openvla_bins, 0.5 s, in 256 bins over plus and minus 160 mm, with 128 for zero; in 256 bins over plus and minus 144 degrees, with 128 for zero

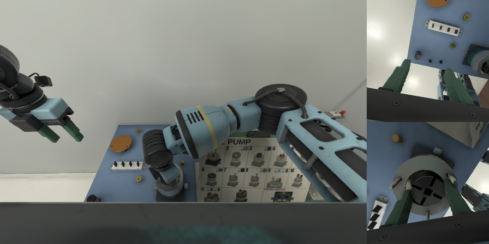R -56 202 492, 6 66 75, 62 56 -55, 55. L -338 44 378, 1 69 72, 100 -3 1, 60. Base. Head 0 46. Camera 622, 0 -70 -72

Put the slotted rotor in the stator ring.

128 131 126 128 128 128 105 128 128 128 128 128 128 139 128 128 128 128 128
